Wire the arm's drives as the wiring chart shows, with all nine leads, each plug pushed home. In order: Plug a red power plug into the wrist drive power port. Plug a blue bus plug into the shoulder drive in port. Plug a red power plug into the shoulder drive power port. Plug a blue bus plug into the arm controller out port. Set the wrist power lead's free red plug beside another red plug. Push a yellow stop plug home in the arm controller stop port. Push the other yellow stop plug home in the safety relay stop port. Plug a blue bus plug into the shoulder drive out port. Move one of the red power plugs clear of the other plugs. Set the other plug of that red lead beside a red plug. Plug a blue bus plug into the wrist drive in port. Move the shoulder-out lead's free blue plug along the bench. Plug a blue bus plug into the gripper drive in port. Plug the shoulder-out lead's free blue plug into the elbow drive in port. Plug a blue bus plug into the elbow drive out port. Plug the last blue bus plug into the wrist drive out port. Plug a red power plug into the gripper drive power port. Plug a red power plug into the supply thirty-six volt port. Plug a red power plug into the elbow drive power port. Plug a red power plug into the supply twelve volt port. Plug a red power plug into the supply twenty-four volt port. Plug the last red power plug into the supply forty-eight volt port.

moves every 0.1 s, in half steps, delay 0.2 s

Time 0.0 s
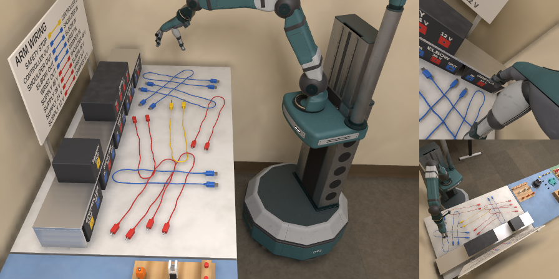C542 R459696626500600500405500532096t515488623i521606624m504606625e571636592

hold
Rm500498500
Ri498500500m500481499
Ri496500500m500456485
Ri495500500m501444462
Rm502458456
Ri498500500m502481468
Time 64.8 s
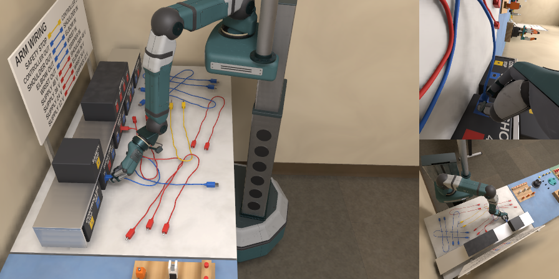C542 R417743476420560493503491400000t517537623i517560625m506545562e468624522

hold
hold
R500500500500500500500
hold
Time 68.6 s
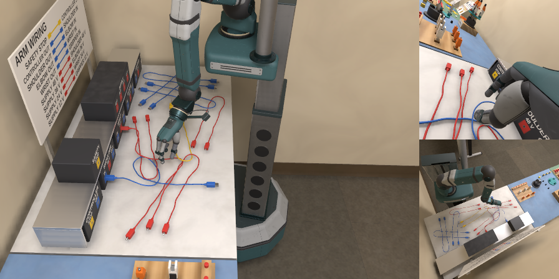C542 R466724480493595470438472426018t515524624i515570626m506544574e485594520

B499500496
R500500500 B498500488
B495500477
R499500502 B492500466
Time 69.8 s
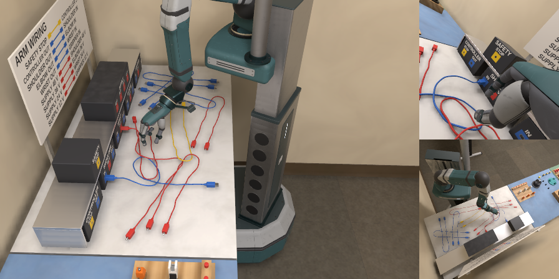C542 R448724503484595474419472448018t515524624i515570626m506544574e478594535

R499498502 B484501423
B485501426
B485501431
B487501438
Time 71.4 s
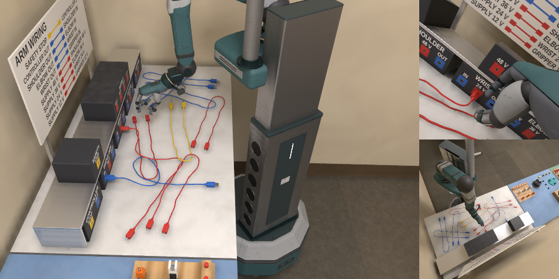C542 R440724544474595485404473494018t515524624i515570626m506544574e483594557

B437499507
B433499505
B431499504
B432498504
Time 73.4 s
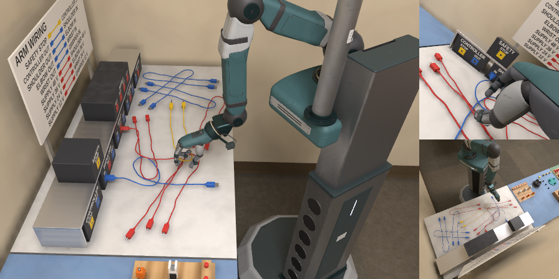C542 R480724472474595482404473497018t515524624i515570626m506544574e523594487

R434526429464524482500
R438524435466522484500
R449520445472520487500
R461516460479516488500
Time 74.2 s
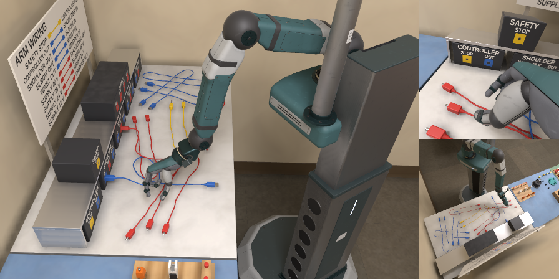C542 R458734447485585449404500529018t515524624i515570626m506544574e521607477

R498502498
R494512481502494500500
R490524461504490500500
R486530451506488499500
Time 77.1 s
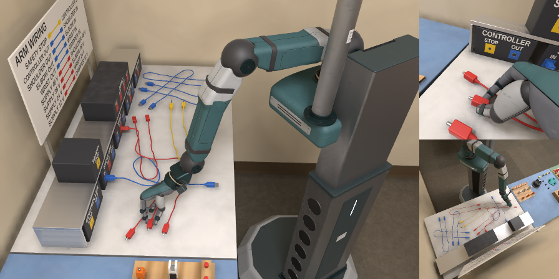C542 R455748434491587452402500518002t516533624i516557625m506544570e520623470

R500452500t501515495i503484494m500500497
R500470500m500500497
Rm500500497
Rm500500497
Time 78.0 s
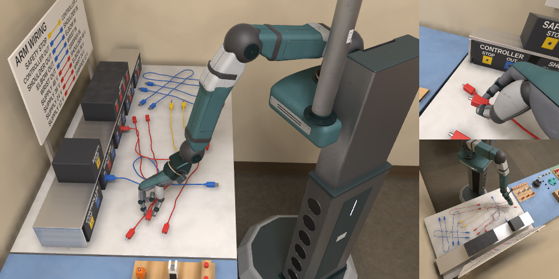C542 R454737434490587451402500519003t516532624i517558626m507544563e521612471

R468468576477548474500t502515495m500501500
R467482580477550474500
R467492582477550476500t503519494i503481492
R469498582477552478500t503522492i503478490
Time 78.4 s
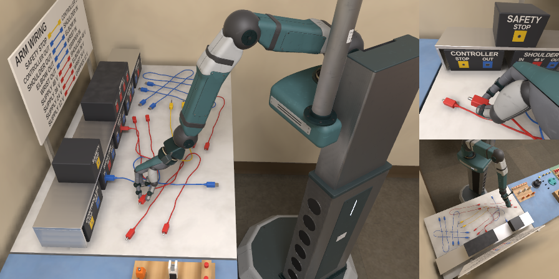C542 R449730446488581442412518544004t516532624i517558626m507544563e521606478

R469500582478552480500t503525490i503475488
R467502582478552480500t504528489i503472486
R467504582478554480500t505531486i503469483
R469510580478554480500t505532485i504468482
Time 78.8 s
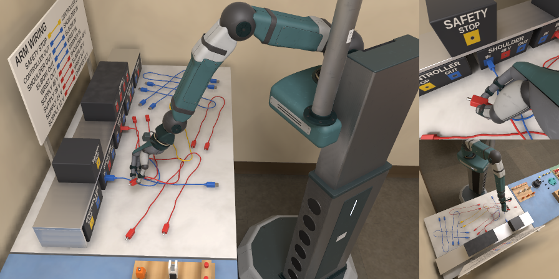C542 R441729462477573435439541568003t516533624i520557626m507545563e519605487

R471518580480552482500t505533485i507469483
R472532576482550484500
R474544569484546486500
R480544555489536489500
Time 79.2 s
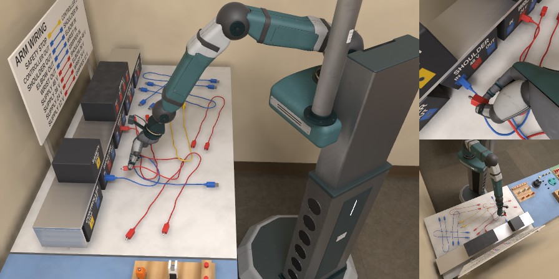C542 R434731478462567436475559577003t518533624i516557625m507545563e516609494

R484536540491526493500
R493520523496514496500t502532485
hold
Rt501529487i506471485
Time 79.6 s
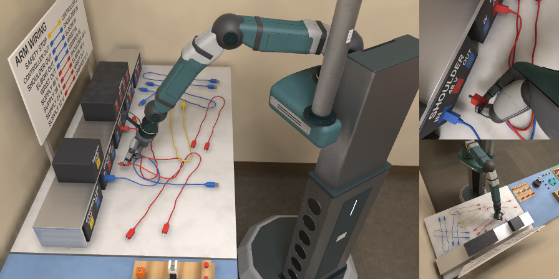C542 R429739490450565442502567574003t519533624i516557625m507545563e514619499

R500498502500500500500t500522492i504477490m500501499
Rt499514496i503484494
R498500500500498502500m500500499
R490510501505488509500
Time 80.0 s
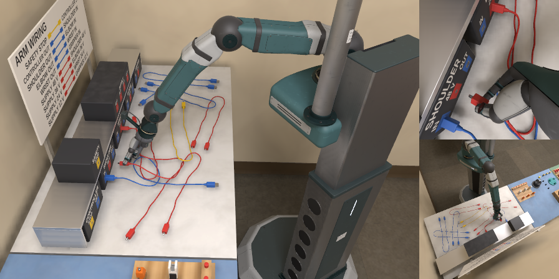C542 R428740491450565443504568574003t519533624i516557625m507545563e514620500

R482518502510480515500t500516495
R474514503509484511500t500518494i502483493m500500501
R470504501505492506500t501521492i503480491
R480500500t501516495i503485494
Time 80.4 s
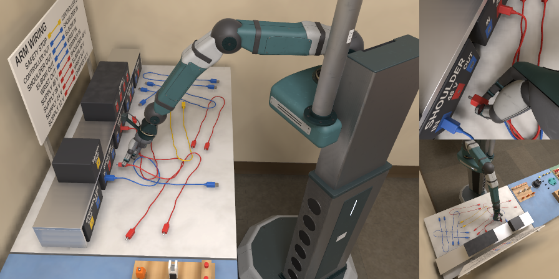C542 R426742491450564442495565576005t518532625i517557626m507545562e513623500

R494500501
hold
Ri502484494
hold
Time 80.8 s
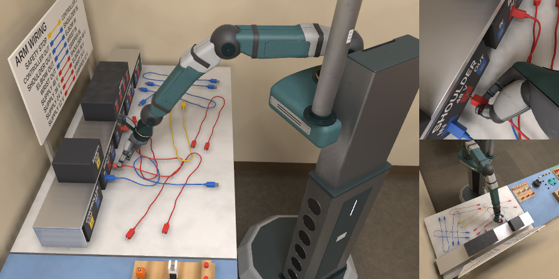C542 R422743491451564441490563577004t517532624i517558626m507545563e513627500

R502500500498504496500
R504500500497508492500
R504500500495508491500
R502498500497508492500
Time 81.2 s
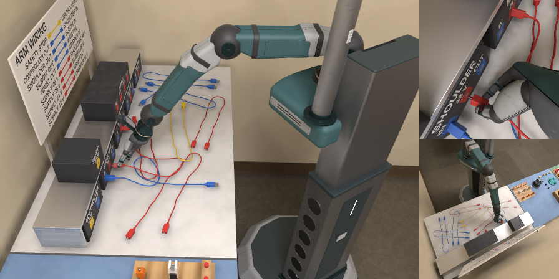C542 R422743491451564441492564577004t517532624i517558626m507545563e513627500

R500498500497506494500
hold
hold
hold
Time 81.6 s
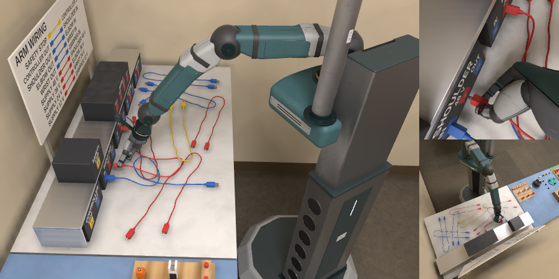C542 R423743491451565442500566575004t517532624i517558626m507545563e513627500

R498500500
R494502501
R494502501
R494500501
R494500501
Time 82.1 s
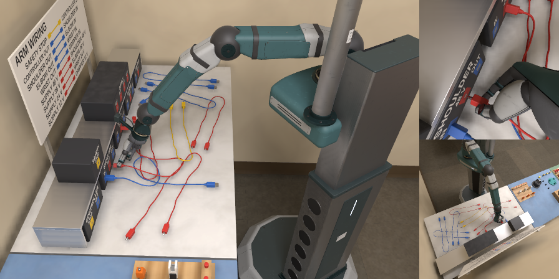C542 R422743491451566442500566575004t517532624i517558626m507545563e513628500

R494500501
R494498501
R494498501
R494498501t503519494i502480492
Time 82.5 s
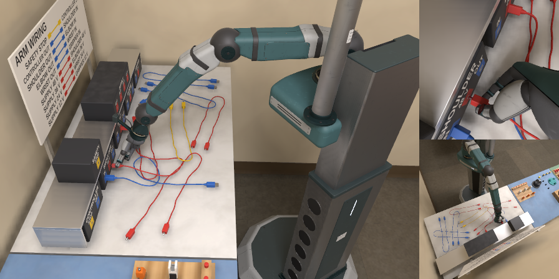C542 R421743491451566442500566575004t517532624i517558626m507545563e513630500

Rt504522492i503477490
Rt504525490i504475488
Rt505528488i506472486
Rt505533486i506468483
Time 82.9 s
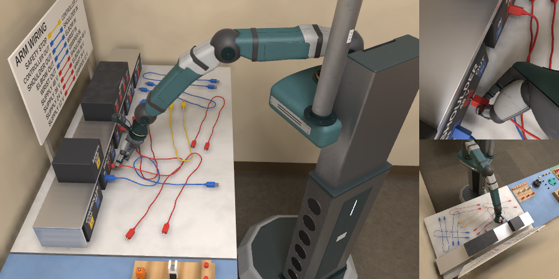C542 R420743492452566442500566575004t516532624i516557625m507545563e513630500

R492496497i506468483
R487494495
R483492496t505532485
R481492496
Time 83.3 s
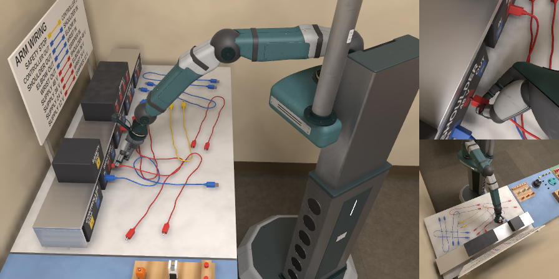C542 R420743491452566442500566575003t516533624i516557625m507545563e513630500

R479494496
R477494497
R473494497t503531485
R475496497
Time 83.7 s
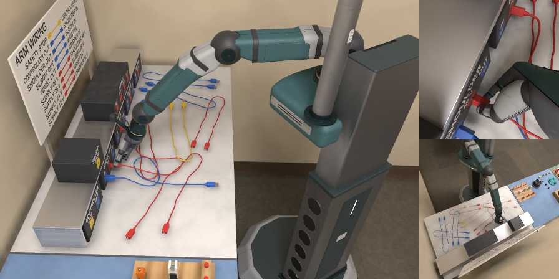C542 R419742491452566442501566575003t516534624i516558626m507545563e513632500

R477492497
R481494496
R488496497
R494498499
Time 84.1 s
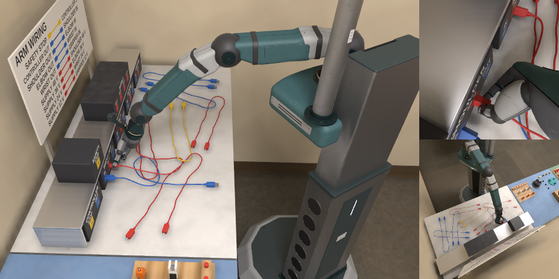C542 R417742491452566442501566575002t513535623i516559626m507545563e513634500

R496500500
R498500500
R498500500
hold
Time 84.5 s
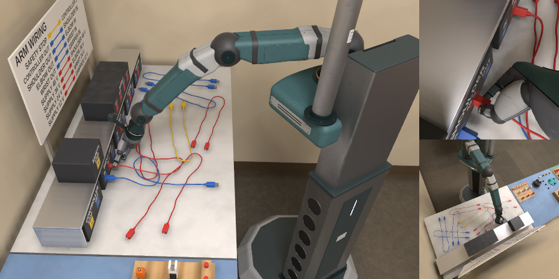C542 R417743491452566442501566575003t514535623i516559626m507545563e513633500

hold
R500500500500500500500
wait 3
R500500500
hold
hold
Rt503531486
Rt502523491i505476489
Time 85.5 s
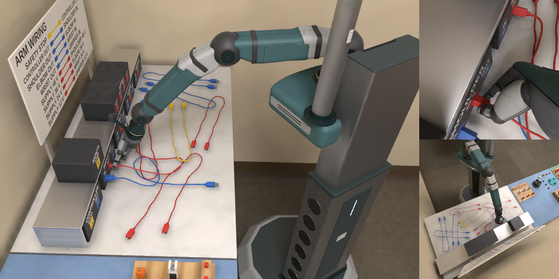C542 R418743491452566442501566575003t514534624i516559626m507545563e513632500

Rt500507498i501493498
Rt500499500i500501500
Rt500497500i499503500
Rt500495500i499506500
Rt501489500i500511499m500501503
Rt501491500i500509499m500498507
Rt501496500i500505499m500498508
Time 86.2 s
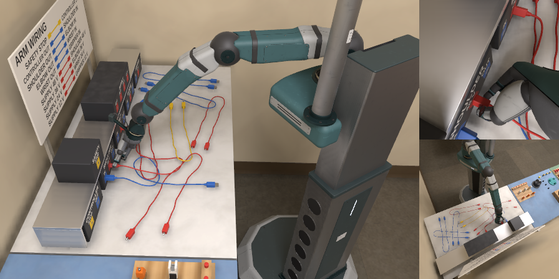C542 R418743491452566442501566575010t514530624i515563626m507545563e513632500

Rm500500506
Ri500499500m500500505
R506498499m500500502
R530490499m499500502
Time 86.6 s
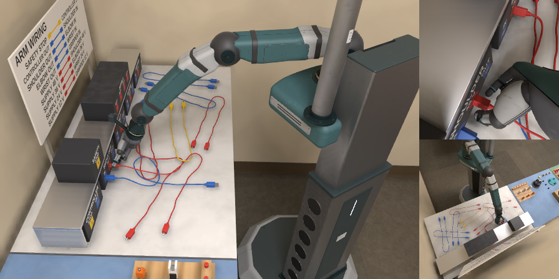C542 R418743491452566442501566575019t515524624i515570625m507544571e513632500

R556478496500496502500m499500501
R569460490504488504500
R573450484509476505500
R568462474515464508500
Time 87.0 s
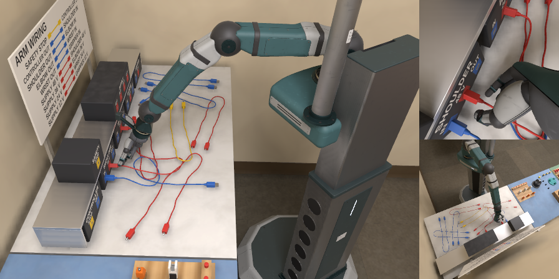C542 R426740491452566442498566575018t515524624i515570625m506544574e513624500

R564482464519454512500
R560492461522448514500
R558494461524448513500
R558494459524450513500
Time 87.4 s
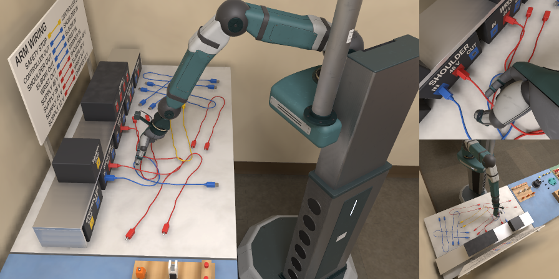C542 R440733485464569438472555578018t515524624i515570625m506544574e516608498

R560494459524450515500
R558494459526450515500
R558494459526450515500
R558494457526452515500
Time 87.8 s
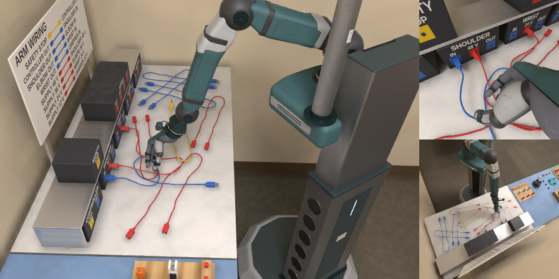C542 R454732478479577440438536570018t515524624i515570625m506544574e519602495

R560494457526452515500
R560494457526452517500
R558494457526452517500
R558494457528452517500
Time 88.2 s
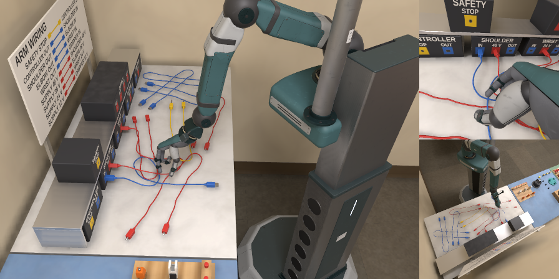C542 R466731470489586451413516547018t515524624i515570625m506544574e521598490

R558494459528452519500
R560494459526454519500
R560496457526454519500
R558496459526454519500
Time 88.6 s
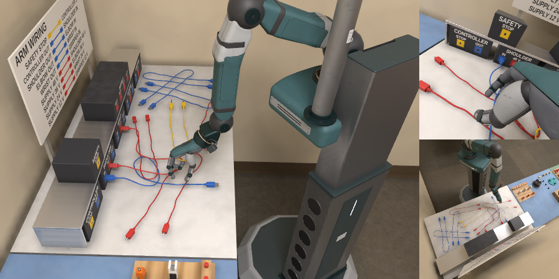C542 R479730463491594467401496515018t515524624i515570625m506544574e523596484

R558496459527454521500
R560496459527454521500
R560496461527456523500
R560496461527456523500
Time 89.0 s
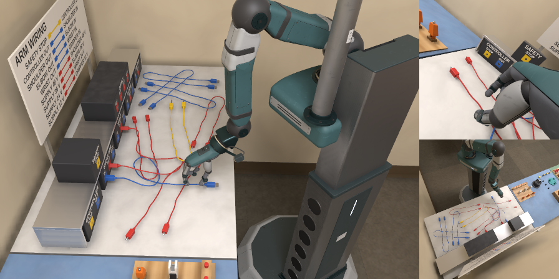C542 R491729456484597482404481479018t515524624i515570625m506544574e526595476

R558498461527456523500
R556498463525458523500
R549498470521464522500
R528500483512480513500
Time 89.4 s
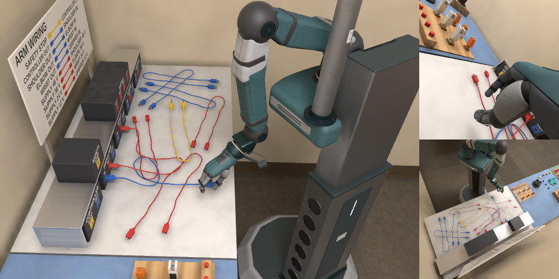C542 R502728449471596495421473445018t515524624i515570625m506544574e529597467

R509500493502494504500
R502500498
hold
B500500499
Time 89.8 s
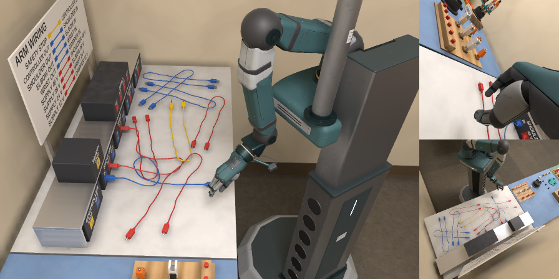C542 R507728446464593497431471434018t515524624i515570625m506544574e531599462

B498500489
B495500471
B491500453
B489501442
R500500502 B488501437
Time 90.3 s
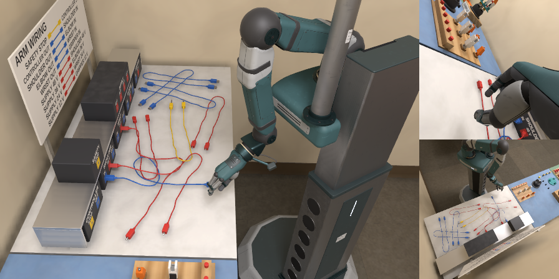C542 R506728449464593498428471437018t515524624i515570625m506544574e530599464

B489501438
B491501447
B493500461
B496500481
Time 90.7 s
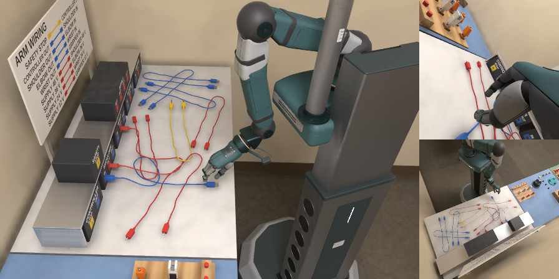C542 R503728463464593505418471450018t515524624i515570625m506544574e529599473

R499500498
R499500498
hold
hold
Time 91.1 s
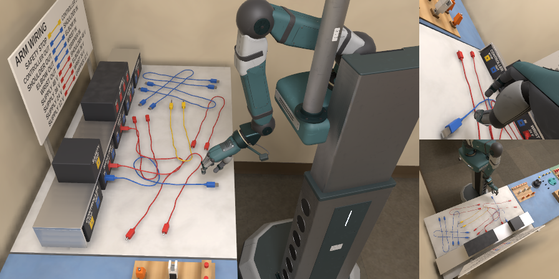C542 R502728469464593507415471457018t515524624i515570625m506544574e529599477

R495510487500498500500t500491500i500509500
R489518474500494500500t500482500i500518500
R488522472499494498500
R491518473499494498500t500489500
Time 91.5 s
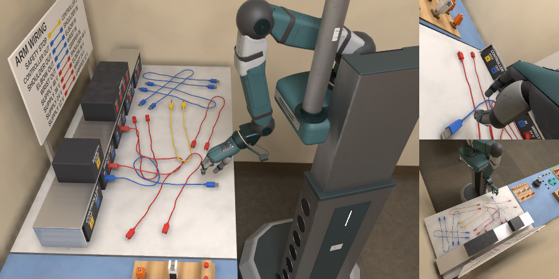C542 R501729468464593507415471456020t515522624i515571625m506544574e529600477

R496510484
hold
Ri500501500
R500500500
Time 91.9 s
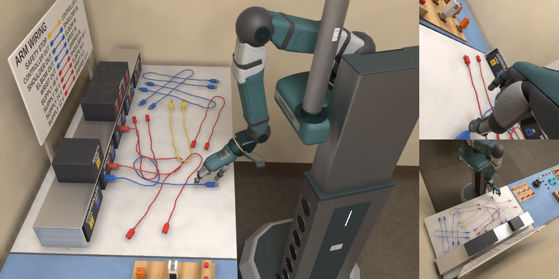C542 R499732463465593506417472453045t515506624i515587625m506544574e528603473

R500504500
R500524500
R500544500
R499556503
